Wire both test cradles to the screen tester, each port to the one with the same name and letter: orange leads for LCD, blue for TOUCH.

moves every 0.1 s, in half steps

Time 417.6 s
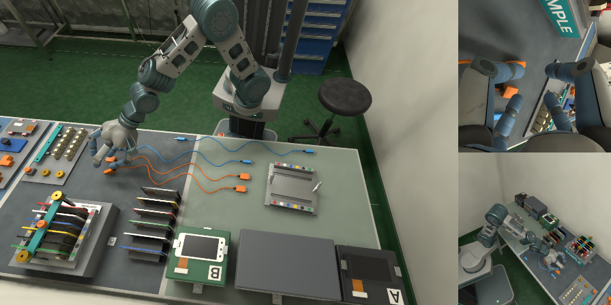C557 R394651346435568465424448540048t500467657i534500658m500533658r461500659e488564395

R506466524503528490500r505500499
R502472521502522492500
R502480515504514495500
R501486511503510497500
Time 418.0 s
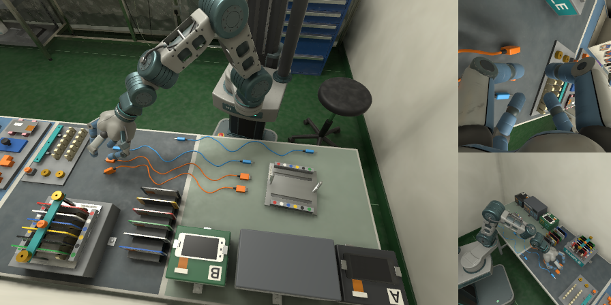C557 R395645351435572477429452551048t500467657i534500658m500533658r466500658e493562395

R501494504501506498500
hold
hold
hold
R496500499499500502500t500505500i495500500m500495500r506500500
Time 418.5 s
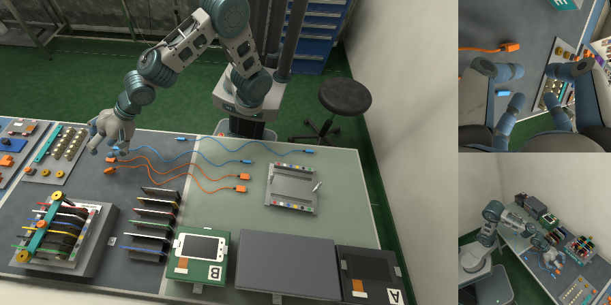C557 R395644352435573479429452552048t500467657i534500658m500533658r466500658e494562395

R493502496499500504500
R493502496499500504500t500505500i495500500m500495500
R493502496499500504500t500508497i487500495m500487495r513500495
R493502496499500504500t500501499i498500499m500498499r502500499
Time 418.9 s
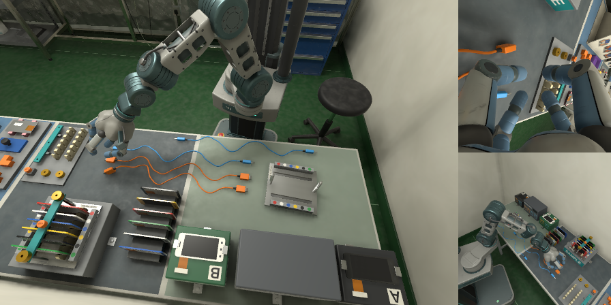C557 R394644351433571478431451553035t500473657i527500657m500527657r473500657e493562394

R495504496499500504500t500500501i500500501m500501500r499500500
R495504496500502506500t500497502i504500502
R494506498
R497508497499500504500m500501501r499500501
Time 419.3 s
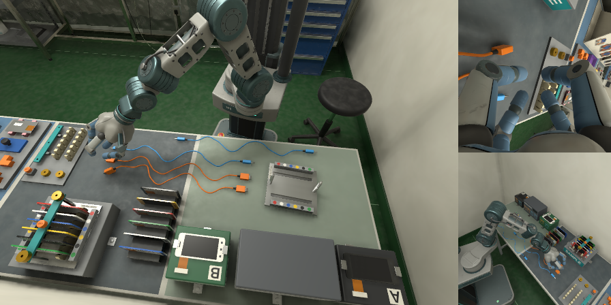C557 R392645350430569479433448553036t500473658i527500657m500527657r473500657e492563393

R496508499498500506500
R498508499
R498508499499500504500
R498510499499500504500
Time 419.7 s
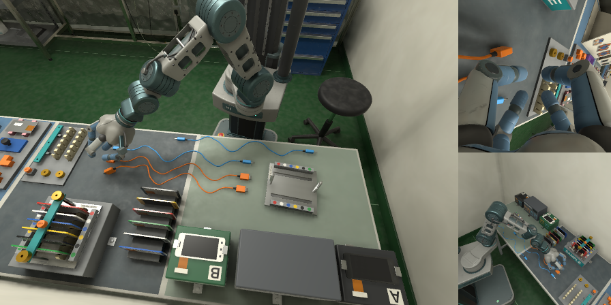C557 R392647350428566478435447554036t500473658i527500657m500528657r472500658e491564393

R500514500499502504500
R500534500
R498552499499500502500
R498550499
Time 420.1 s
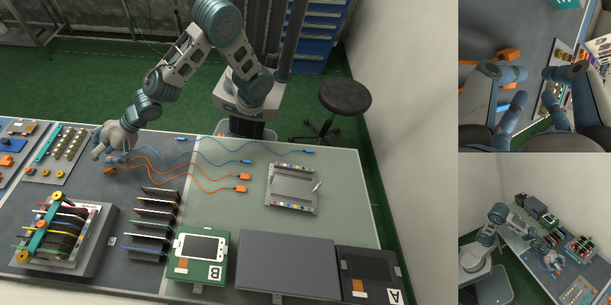C557 R391654350427564478436446555036t500473658i527500657m500528657r472500658e488566390

R501534498
R504514495
R503504488
R505500483
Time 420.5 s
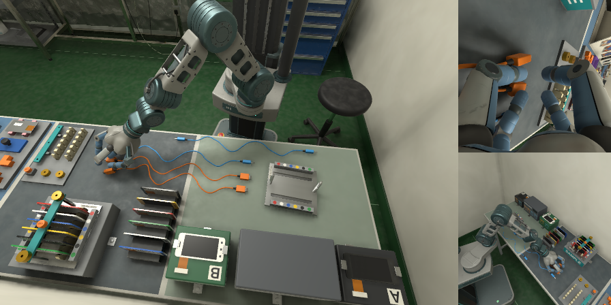C557 R392658349427564478436446555036t500473658i527500657m500528657r473500657e486568388

R506500479
R507500477
R507500477
R507500477
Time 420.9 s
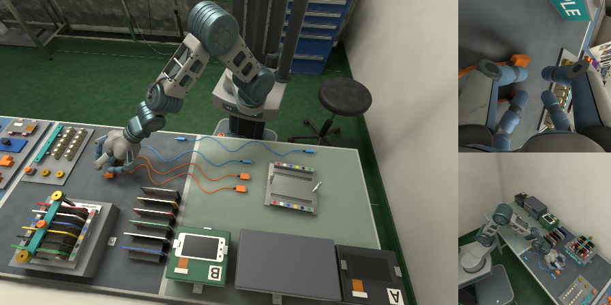C557 R393658344427564478436446554036t500473658i527500657m500528657r473500658e487569386

R506500479
R506500479
R507500477
R505502481
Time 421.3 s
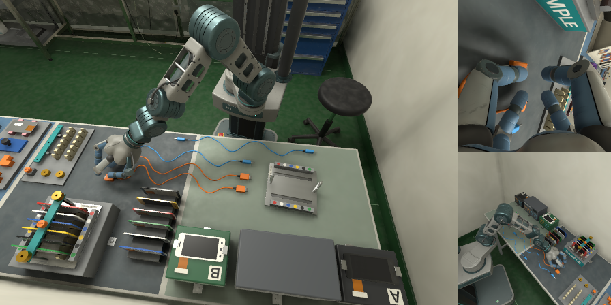C557 R394658339427564478436446555036t500473657i527500657m500528657r473500658e488570384

R504502487
R503500490
hold
R500500500
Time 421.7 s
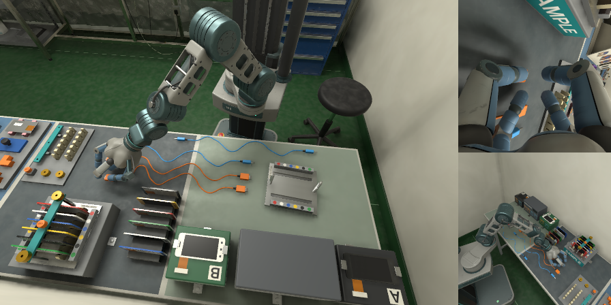C557 R395658337427564478436446555036t500473657i527500657m500528657r473500658e488570383

hold
Rt500498500
hold
Rt500486500i512500500m500512500r488500500
R500496500t500482500i513500500r487500500
R500492500t500481500m500511500
R502492499t500485501
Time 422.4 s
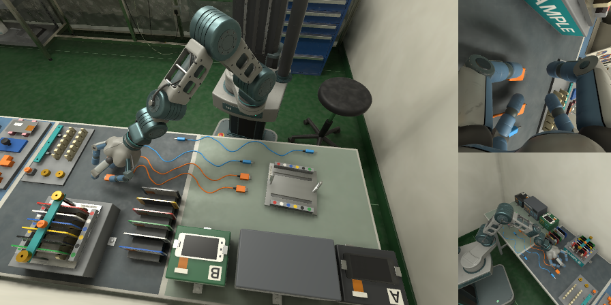C557 R395657338426564478436446555058t500461656i538500657m500538658r462500658e488570383

R503494497t500489501
R504496495500504500500t500498501
R504496493500510500500t500506500
R508496488499516502500t500508500
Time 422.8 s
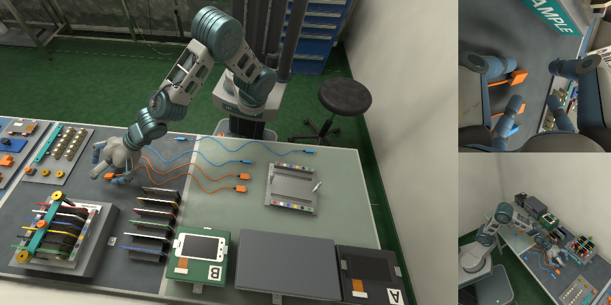C557 R396656337426564480438446557067t500454657i540500657m500540658r460500658e490570382

R510494480501522502500
R511492474501528502500
R514492473499528502500
R514494479499524502500
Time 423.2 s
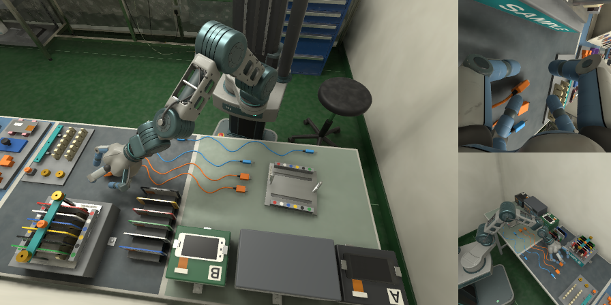C557 R398654332423563494450445567062t500460657i540500657m500540658r460500658e492574374

R510494486499518502500
R505496489499514502500
hold
R501500496
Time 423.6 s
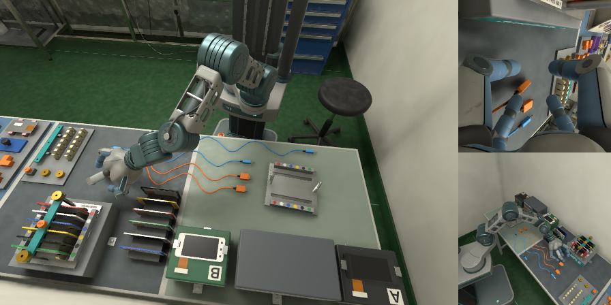C557 R400653330422563501457445572062t500460657i540500657m500540658r460500658e493577369

hold
hold
R492492514494500500500t500509500i495500500m500495500r505500500
R486484529485500500500
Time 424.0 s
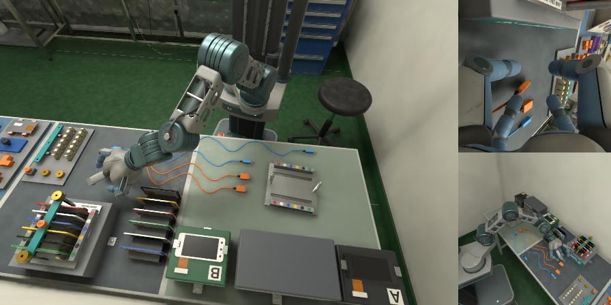C557 R399653331422562501458446573060t500461657i539500657m500539658r460500658e493577370

R478478540478500498500t500505500m500495500r505500500e502472551
R478484540473498499500t500503500i495500500m500495500r505500500
R486510529471498498500i495500500m500495500r505500500
R493538517473498499500t500507497i490500496m500489496r511500496
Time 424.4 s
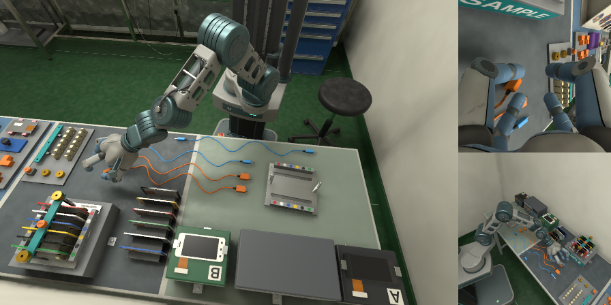C557 R395651338423562489457461581046t500468657i533500657m500533658r467500658e493572380

R498544506482498499500t500501500i498500500m500498500r502500500
R499532502490498499500t500507498i489500496m500489496r511500496
R499520502t500512495i482500492m500482492r518500492
R499512502498500499500t500498501i503500501m500503501r497500501
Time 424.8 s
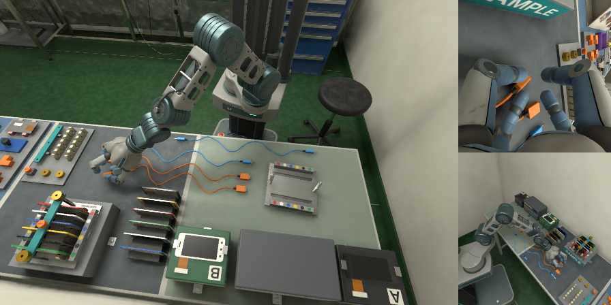C557 R395658339423561482456469584027t500476655i522500654m500522654r478500654e490573381

R500506500i509500504
Rt500489505
Rt500495502
Rt500499500
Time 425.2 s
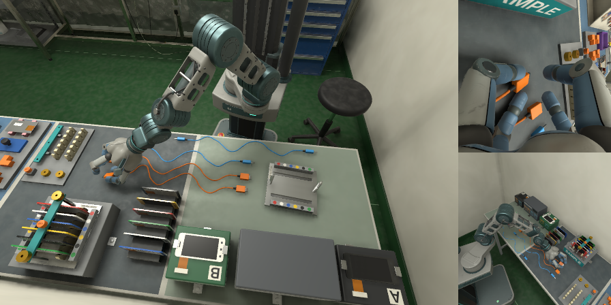C557 R395659339423561482456469584042t500469658i530500657m500530657r470500657e490573381

hold
hold
hold
R497498503493498494500
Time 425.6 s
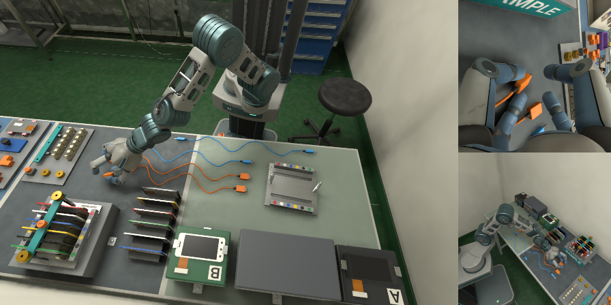C557 R395659339423561482456469584043t500469657i531500658m500530657r470500657e490573381

R496498505487496486500
R496498507484496483500
R496500505483496485500
R499500504488496490500
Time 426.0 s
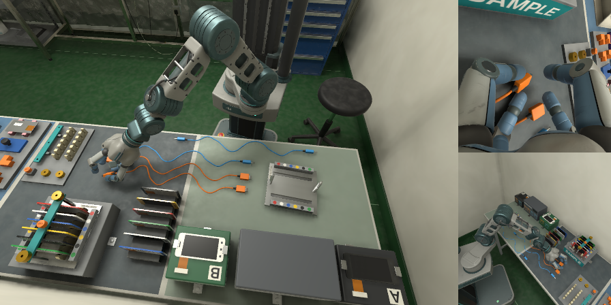C557 R394659339430567473451483586043t500469657i531500658m500530657r469500657e487570386

hold
R500498500500500500500
hold
hold
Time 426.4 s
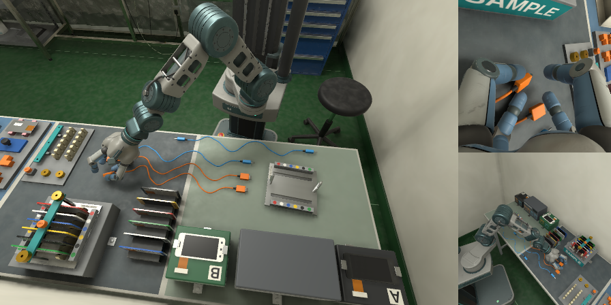C557 R394659340431567472450485586043t500469657i531500658m500530657r469500657e487570387

hold
R503506497t500505500i494500500m500495500r505500500
R504510495t500511500i488500500m500489500r511500500
R504510495t500511500i488500500
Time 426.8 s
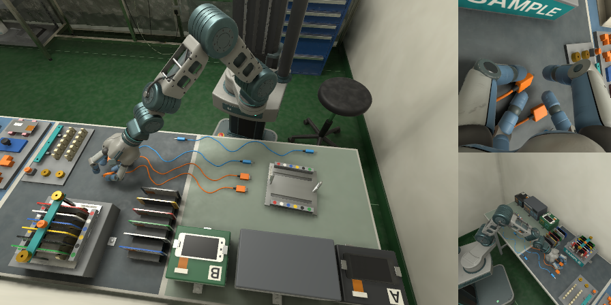C557 R395660339431567472450485586036t500472658i527500658m500527657r473500657e487570386

R503506497t500512500i489500500m500489501r497500501
Rt500509495i490500494m500491495r511500494
Rt500518489i480500486m500481487r525500486
R502504501t500524484i473500479m500474480r535500479
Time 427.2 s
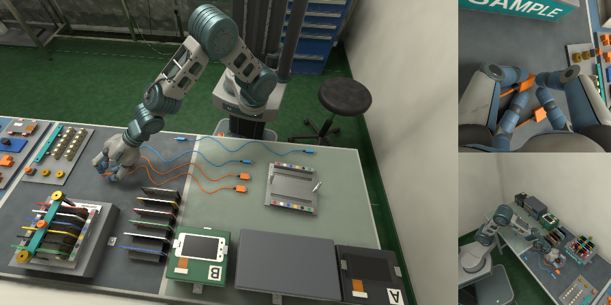C557 R395660339431567472450485586020t500474658i512500653m500513653r475500657e487570386

R502494501i480500485m500480485
R500480500t500524487i482500488m500482488r535500479
R500468500t500509496i486500491m500486491r529500483
R498464499t500504499i492500496m500492495r523500488
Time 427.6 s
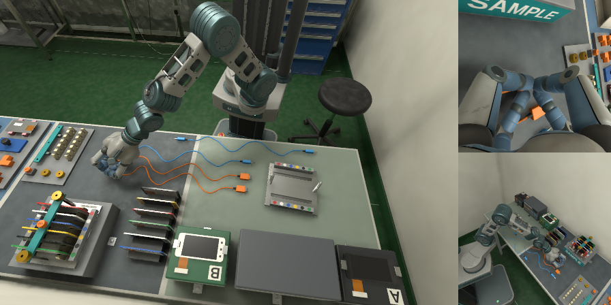C557 R395657339431567472450485586004t500487651i508500650m500510650r477500656e488569387

R500468500
R498480499t500499502i498500500m500498500r515500493
Ri499500500m500499500r514500493
hold
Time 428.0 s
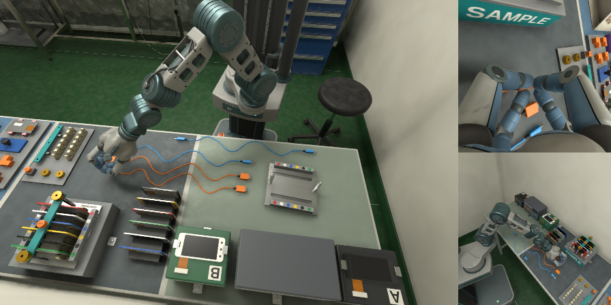C557 R395652339431567472450485586008t500485653i510500652m500512652r477500657e490568388

hold
R495494503507498498500
R489490501516494496500
R481486501524490494500
